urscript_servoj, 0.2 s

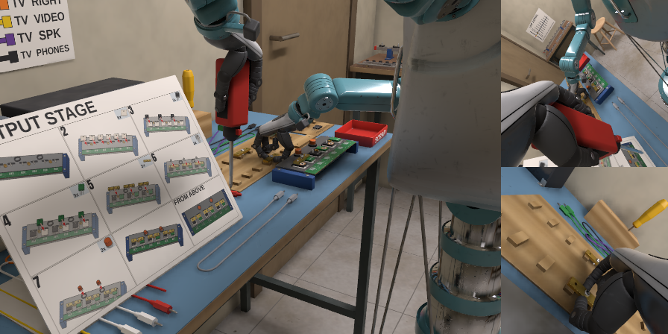R joints 34 8 -56 87 -4 -68 49, 503 -12 2, 9 -1 -100, 98 16 8, 4, tips 18 33 106, 18 59 108, 7 45 62. L joints 43 101 -42 133 118 -50 -58, 327 303 248, 17 3 -99, -18 98 0, 34, tips 5 -15 123, 25 -61 125, 5 -67 126. Torso joints 342. Base. Camera -214 893 453, 61 -70 -37, -76 -65 -1
servoj([0.5896, 0.1479, -0.9718, 1.5124, -0.0654, -1.1842, 0.8615]) # right
rq_move(244) # right
set_thumb([0.018, 0.033, 0.106]) # right
set_index([0.018, 0.059, 0.108]) # right
set_middle([0.007, 0.045, 0.062]) # right
servoj([0.7446, 1.7595, -0.7312, 2.3200, 2.0626, -0.8694, -1.0177]) # left
rq_move(164) # left
set_thumb([0.005, -0.015, 0.123]) # left
set_index([0.025, -0.061, 0.125]) # left
set_middle([0.005, -0.067, 0.126]) # left
set_torso([0.342])
set_base([0.000, 0.000, 0.0000])

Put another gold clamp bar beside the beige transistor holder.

servoj([0.5888, 0.1491, -0.9715, 1.5144, -0.0654, -1.1844, 0.8619]) # right
rq_move(236) # right
set_thumb([0.018, 0.030, 0.107]) # right
set_index([0.018, 0.061, 0.107]) # right
servoj([0.7458, 1.7602, -0.7290, 2.3203, 2.0634, -0.8715, -1.0163]) # left
rq_move(203) # left
set_thumb([0.015, -0.056, 0.111]) # left
set_index([0.020, -0.037, 0.113]) # left
set_middle([0.005, -0.049, 0.119]) # left
set_base([0.000, 0.000, 0.0001])
